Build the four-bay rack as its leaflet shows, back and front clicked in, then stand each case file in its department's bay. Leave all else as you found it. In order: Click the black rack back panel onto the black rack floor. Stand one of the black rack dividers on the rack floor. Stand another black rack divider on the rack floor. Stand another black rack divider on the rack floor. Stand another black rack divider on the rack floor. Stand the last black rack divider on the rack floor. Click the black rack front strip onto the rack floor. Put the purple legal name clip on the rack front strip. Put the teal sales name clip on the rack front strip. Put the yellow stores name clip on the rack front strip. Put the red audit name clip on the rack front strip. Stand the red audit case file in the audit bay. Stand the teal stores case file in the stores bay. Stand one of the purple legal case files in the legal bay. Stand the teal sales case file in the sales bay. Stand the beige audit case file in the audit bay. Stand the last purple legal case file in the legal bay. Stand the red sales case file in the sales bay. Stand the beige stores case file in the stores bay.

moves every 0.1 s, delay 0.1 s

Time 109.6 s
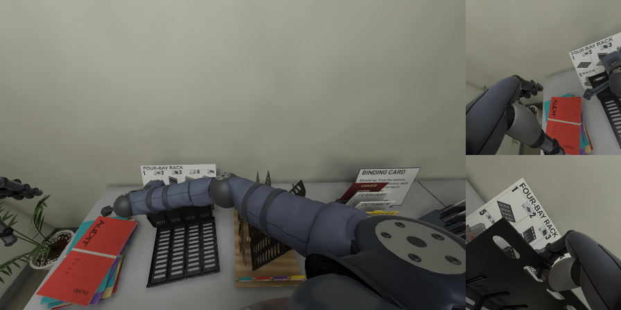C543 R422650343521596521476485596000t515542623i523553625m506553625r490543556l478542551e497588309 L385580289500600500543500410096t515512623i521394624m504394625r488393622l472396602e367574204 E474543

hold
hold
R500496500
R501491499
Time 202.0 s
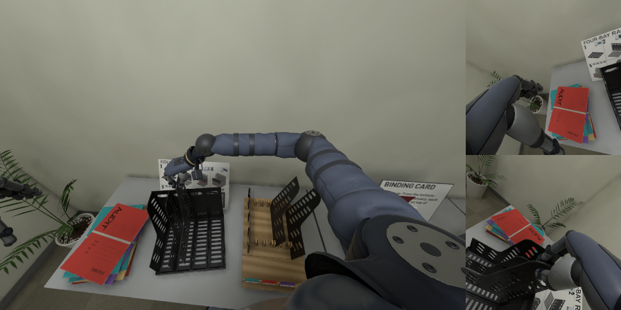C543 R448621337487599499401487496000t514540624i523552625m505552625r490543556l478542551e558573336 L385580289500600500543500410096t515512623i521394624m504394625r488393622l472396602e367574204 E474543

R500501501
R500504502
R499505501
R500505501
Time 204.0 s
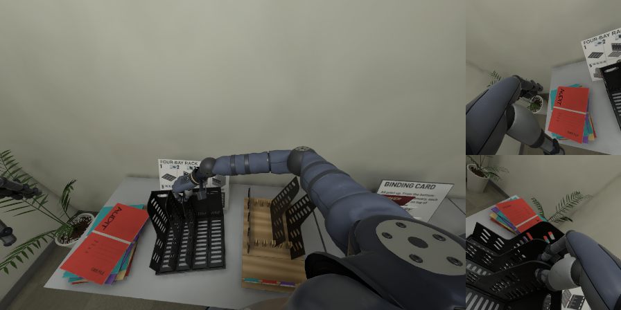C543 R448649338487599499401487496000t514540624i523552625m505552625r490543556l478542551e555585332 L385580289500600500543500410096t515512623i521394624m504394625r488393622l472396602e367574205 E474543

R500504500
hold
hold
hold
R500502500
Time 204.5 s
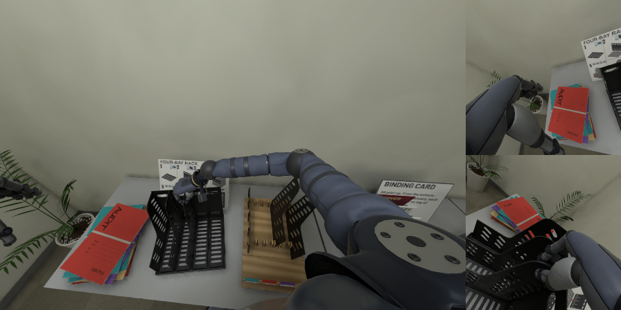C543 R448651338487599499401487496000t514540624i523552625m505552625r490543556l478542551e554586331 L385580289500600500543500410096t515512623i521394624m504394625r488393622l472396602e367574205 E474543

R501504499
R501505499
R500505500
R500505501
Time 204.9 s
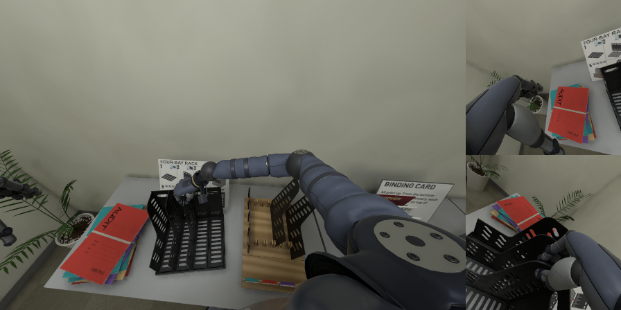C543 R448653338487599499401487496000t514540624i523552625m505552625r490543556l478542551e554587331 L385580289500600500543500410096t515512623i521394624m504394625r488393622l472396602e367574204 E474543

R500505501
R501505501
R501505501
R501504501500499500500
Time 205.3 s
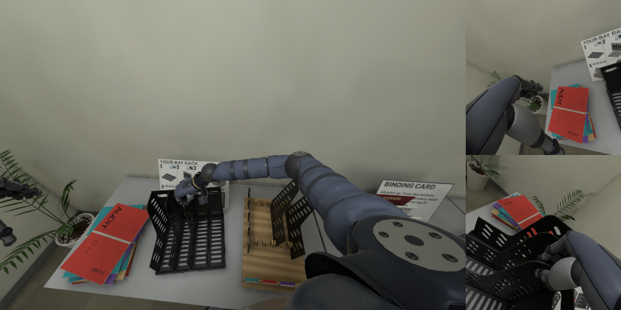C543 R448655338487599499401487496000t514540624i523552625m505552625r490543556l478542551e554588331 L385580289500600500543500410096t515512623i521394624m504394625r488393622l472396602e367574205 E474543

hold
R500502501
hold
R500500501
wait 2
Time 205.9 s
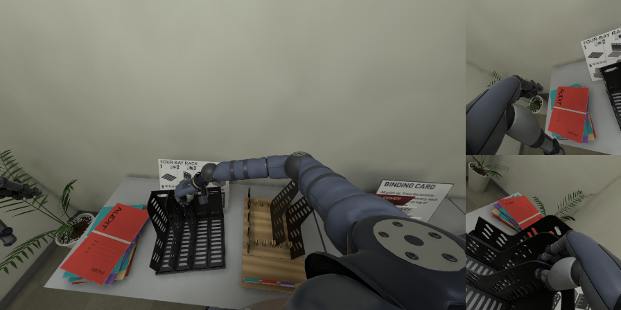C543 R448655338487599499401487495000t515540624i523552625m505552625r490543556l478542551e553588331 L385580289500600500543500410096t515512623i521394624m504394625r488393622l472396602e367574205 E474543

hold
R500500500
hold
Rt506535481i495478489m500485492
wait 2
Rt503521491i497487494m500491495
R501502501t500502499i500499499m500499499
R501503501t500499500i500501500m500501500
Rt500498500i500503500m500503500
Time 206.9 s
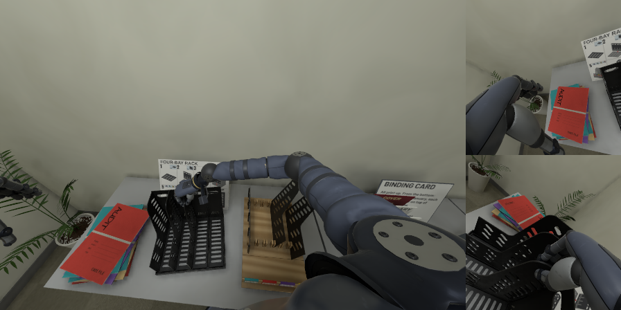C543 R448655338487599499401487495000t514539624i523553626m505553625r490543556l478542551e553589331 L385580289500600500543500410096t515512623i521394624m504394625r488393622l472396602e367574205 E474543

Rt500497500i500503500m500503500
Rt500493500i500508500m500507500r500499502l500499501
Rt500492500i500508500m501507500r500498504l500499504
Rt501495500m501505500r500499503l500499503
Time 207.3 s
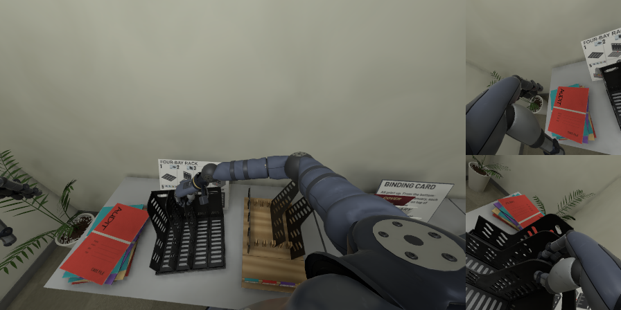C543 R448656338487599499401487495009t514534624i523558626m505559625r490542557l478541551e554589330 L385580289500600500543500410096t515512623i521394624m504394625r488393622l472396602e367574204 E474543

Rr500499506l501499505
Rl501500503
Rr500500504l500500503
Rr500500502l500500502
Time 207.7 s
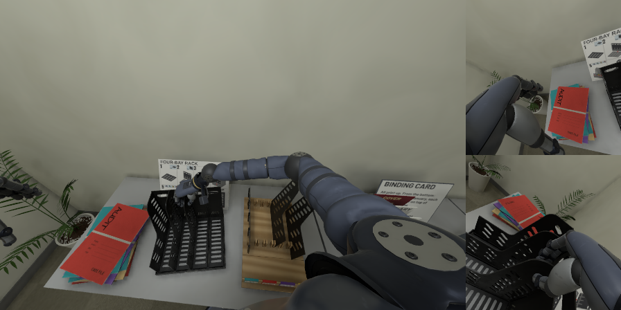C543 R448656338487599499401487495016t515531624i523563626m506562625r490541563l478540556e553589330 L385580289500600500543500410096t515512623i521394624m504394625r488393622l472396602e367574205 E474543

Rr500500502
Rl501500501
R500495500l501500501
R500486500r500499501
R500477500
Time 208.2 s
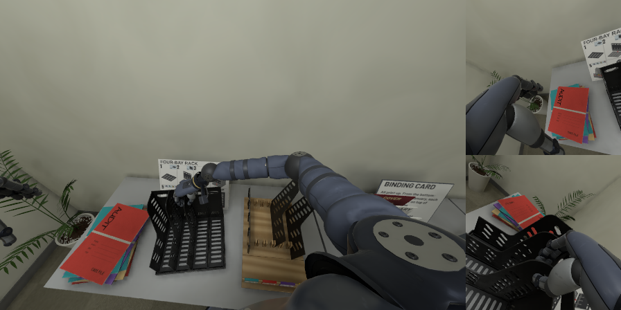C543 R448654338487599499401487495016t515531624i523563626m506562625r490541565l479540558e554588330 L385580289500600500543500410096t515512623i521394624m504394625r488393622l472396602e367574205 E474543

R500473500l500499501
R500473498500499500500t500498500i500501500m500502500
R501478494500497500500
R503484491500495500500
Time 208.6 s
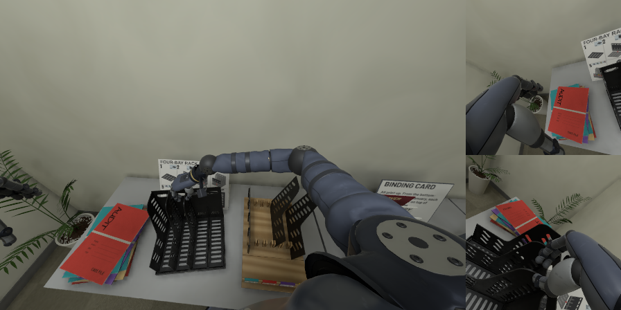C543 R448643337487599499401487494018t515530624i523563626m506563625r490540566l478539559e555584332 L385580289500600500543500410096t515512623i521394624m504394625r488393622l472396602e367574205 E474543

R504490487500493500500i500501500
R503495488499493500500
R502498494
hold
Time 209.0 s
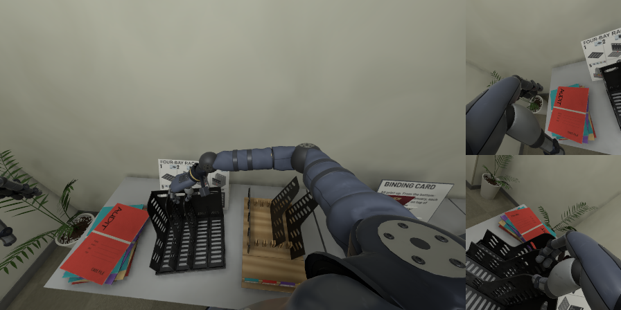C543 R449639333487599498402487485020t515529624i523564626m506564625r490540566l478539559e557582333 L385580289500600500543500410096t515512623i521394624m504394625r488393622l472396602e367574205 E474543

hold
B500500499
B500500490
B500500474
B500500456
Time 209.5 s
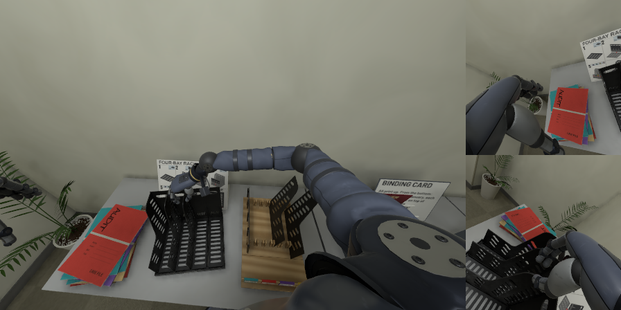C543 R450639333487599498402487485020t515529624i523564626m506564625r490540566l478539559e556582334 L385580289500600500543500410096t515512623i521394624m504394625r488393622l472396602e368574203 E474543

L503499503 B500500446
R503501502 B500500445
B500500454
B500500470
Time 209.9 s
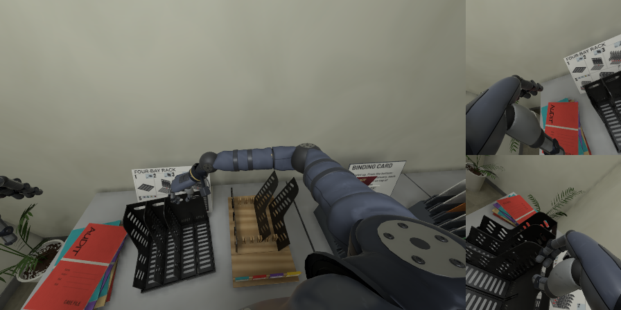C543 R450640333487599497402487485020t515529624i523564626m506564625r490540566l478539559e555582333 L385580289500600500543500410096t515512623i521394624m504394625r488393622l472396602e367574202 E474543

hold
R497499497 L497501496
R497499498 L497501497
hold
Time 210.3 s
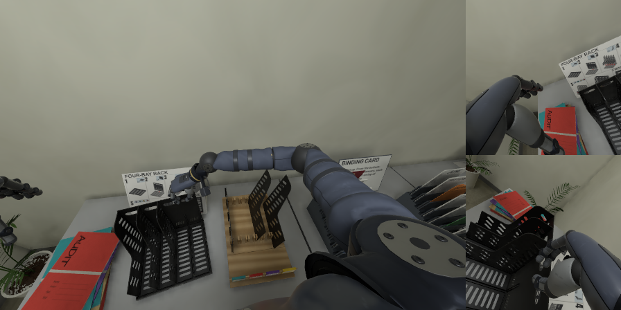C543 R450639333487599497402487485020t515529624i523564626m506564625r490540566l478539559e557582333 L385580289500600500543500410096t515512623i521394624m504394625r488393622l472396602e367574205 E474543

hold
hold
hold
hold
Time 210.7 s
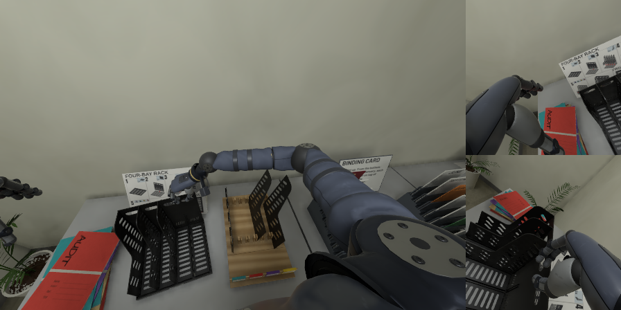C543 R449639333487599497402487485020t515529624i523564626m506564625r490540566l478539559e557582332 L385580289500600500543500410096t515512623i521394624m504394625r488393622l472396602e367574204 E474543

hold
hold
R512500505500500501500
R526500510500500502500
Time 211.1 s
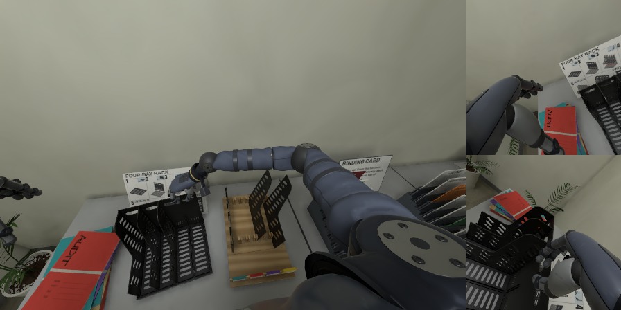C543 R450639333487599497402487485020t515529624i523564626m506564625r490540566l478539559e557582333 L385580289500600500543500410096t515512623i521394624m504394625r488393622l472396602e368574205 E474543

R540500515501501503500
R548501517501501504500
R553501519501500504500
R555501520500500504500
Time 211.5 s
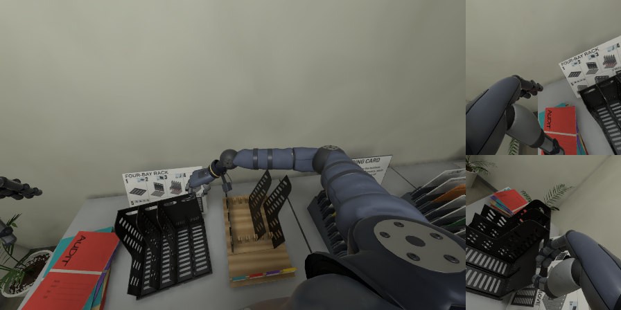C543 R468639339482598499403482486020t515529624i523564626m506564625r490540566l478539559e573582330 L385580289500600500543500410096t515512623i521394624m504394625r488393622l472396602e367574204 E474543

R556500522500501504500e546493480
R556501522501501504500e541492479
R554501521501500504500e536493479
R552501519501500504500e530494480
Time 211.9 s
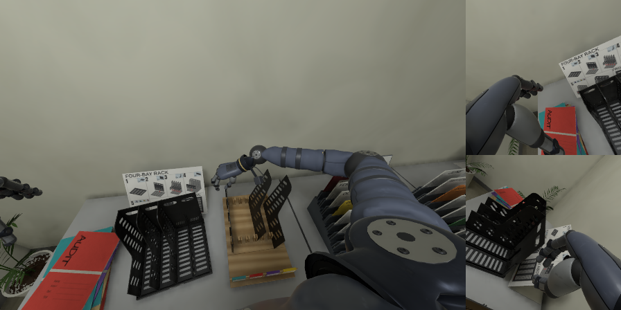C543 R492640349476597501404476487020t515529624i523564626m506564625r490540566l478539559e593579321 L385580289500600500543500410096t515512623i521394624m504394625r488393622l472396602e367574204 E474543

R552501520501501504500e526493481
R553501520501501504500
R554501521501500504500
R555501521501500504500
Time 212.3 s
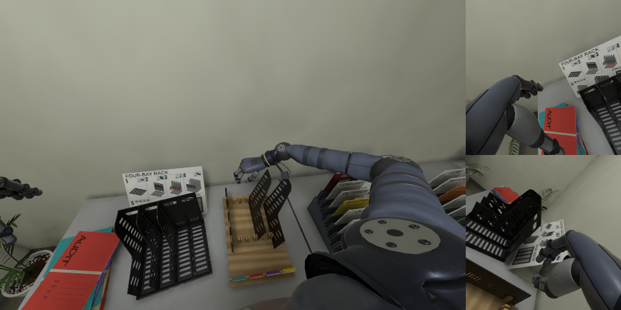C543 R515640358469595502406470487020t515529624i523564626m506564625r490540566l478539559e605576312 L385580289500600500543500410096t515512623i521394624m504394625r488393622l472396602e367574205 E474543

R556501521501500504500
R555501521501500504500
R551502520500501504500e504497496
R544504517500501503500e500499500
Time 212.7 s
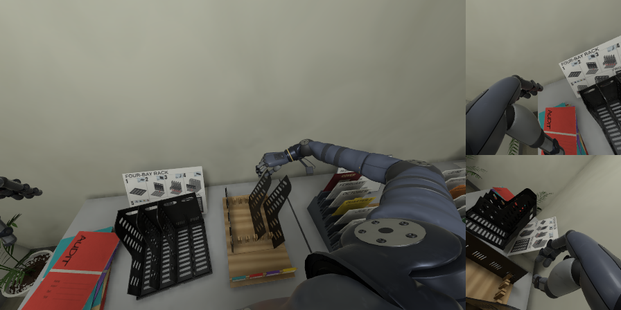C543 R539640367463593504408464487020t515529624i523564626m506564625r490540566l478539559e610574307 L385580289500600500543500410096t515512623i521394624m504394625r488393622l472396602e367574204 E474543

R528510511501500502500
R513516505
R504513502
hold
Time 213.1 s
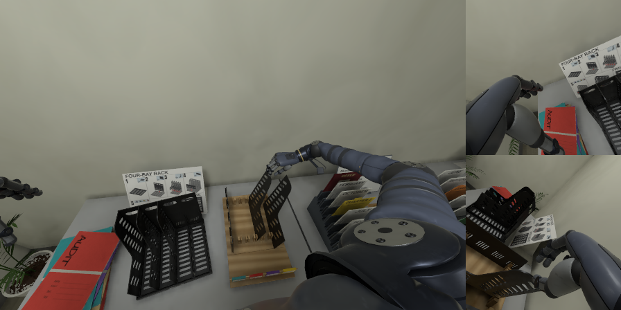C543 R550645371460591505409461487020t515529624i523564626m506564625r490540566l478539559e609576307 L385580289500600500543500410096t515512623i521394624m504394625r488393622l472396602e367574204 E474543

hold
hold
R498507499
R495515499e495512500
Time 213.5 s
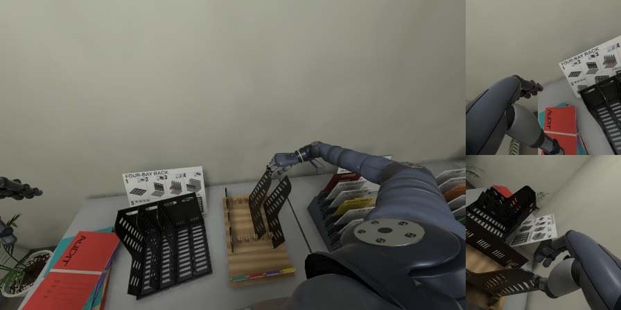C543 R550645371460592505409461487020t515529624i523564626m506564625r490540566l478539559e609577307 L385580289500600500543500410096t515512623i521394624m504394625r488393622l472396602e367574205 E474543

R494518498e494515500
R495517499e494515499
R495517499500501500500e493515499
R495516498
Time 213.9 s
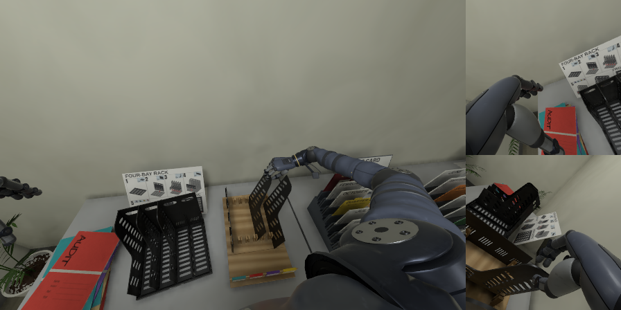C543 R548653370460592505409461487020t515529624i523564626m506564625r490540566l478539559e606582307 L385580289500600500543500410096t515512623i521394624m504394625r488393622l472396602e367574205 E474543

R497509499
hold
R500500500
Rt500504500i500495500m500496500
Ri500494500m500495500
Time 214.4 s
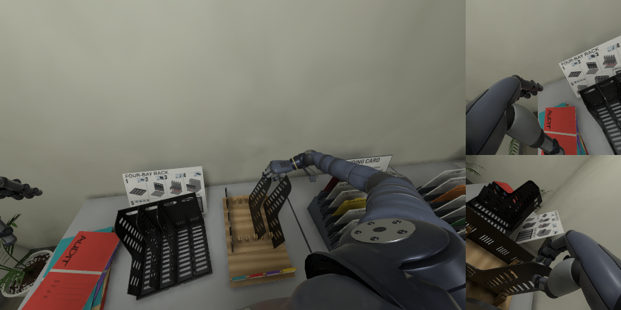C543 R547656370460592505409461488020t515529624i523564626m506564625r490540566l478539559e604586307 L385580289500600500543500410096t515512623i521394624m504394625r488393622l472396602e367574204 E474543

Rt500504500i500494499
Rt500504500i500493499m500495500
Rt500504500i500494500m500495500
Rm500495500
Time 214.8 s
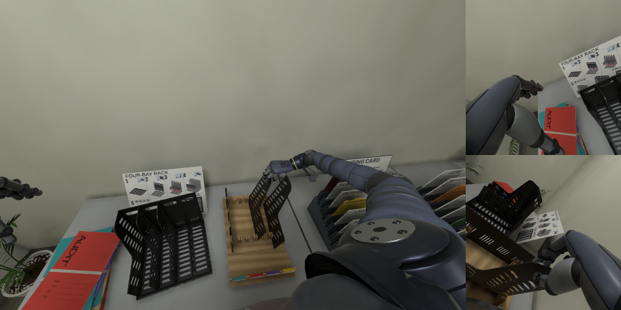C543 R547656370460592505409461488008t515534624i524556625m506558625r490540566l478539559e604586307 L385580289500600500543500410096t515512623i521394624m504394625r488393622l472396602e367574204 E474543

Rt500504500i500495500m500495500
Rt500504500m500495500
Rt500502500
Rt501513495i498493497m500495496r500501499l501500499
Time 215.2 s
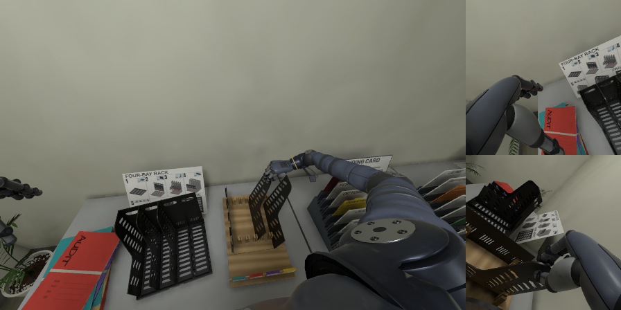C543 R547656370460592505409461488001t515537625i524552626m506552626r490540566l478539559e604586307 L385580289500600500543500410096t515512623i521394624m504394625r488393622l472396602e367574204 E474543

Rt503527487i496487493m499489492r500500497l501500497
Rt505537479i495482490m499484489
Rt505535481r500500497
Ri496481491r500500497l501501497
hold
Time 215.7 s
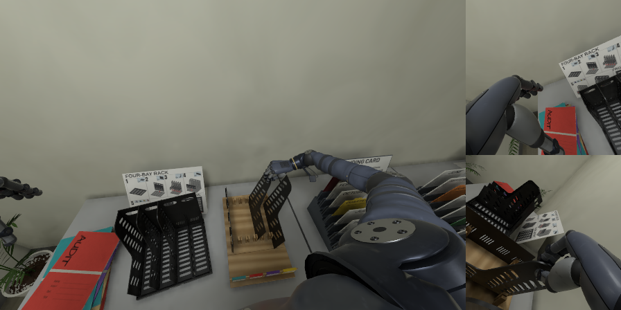C543 R547657370460592505409461488000t515540623i523551625m505552624r490540563l479539557e604586307 L385580289500600500543500410096t515512623i521394624m504394625r488393622l472396602e367574204 E474543

R499498500r500500497
R493491499500500497500r500501497l500500498
R488483498501500494500
R492476498501500495500r500501497l500500498
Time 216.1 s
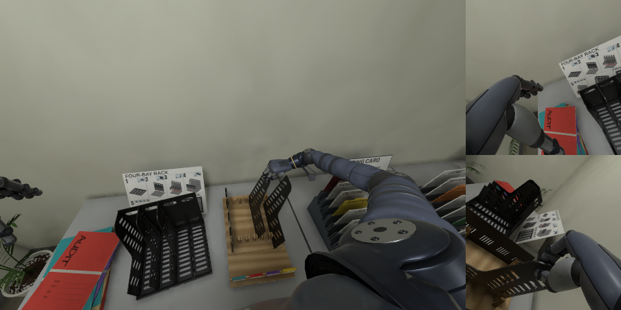C543 R545654370463593505407464488000t515540623i523551625m505552624r490540559l479540553e605585307 L385580289500600500543500410096t515512623i521394624m504394625r488393622l472396602e367574204 E474543

R499472499500500497500
R502470499
R499472498r500501499l500501499
R485477493499499499500
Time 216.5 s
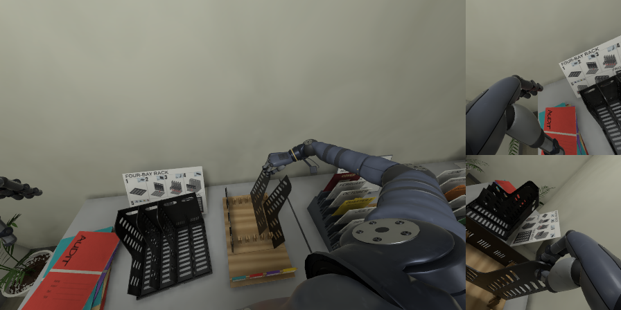C543 R544642370467594506406468488000t515540623i523551625m505552624r490541557l479540552e610577306 L385580289500600500543500410096t515512623i521394624m504394625r488393622l472396602e367574205 E474543

R471481487499498498500
R466482480500497497500r499501499l500501499
R466481473500495496500
R466478468501493496500
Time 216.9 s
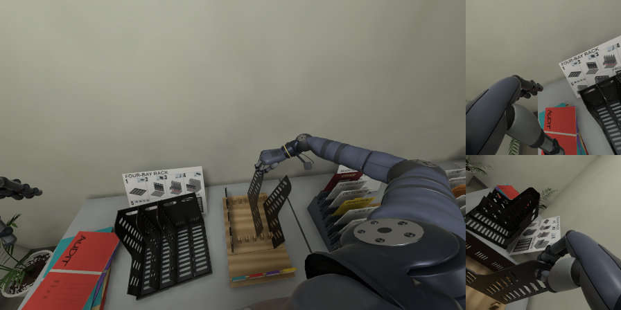C543 R532634363471596504405472484000t515540623i523551625m505552624r490542556l478541551e611574306 L385580289500600500543500410096t515512623i521394624m504394625r488393622l472396602e367574204 E474543

R466477464501491495500e500490504
R466477463501491495500
R465477464501491495500
R464477464501491495500
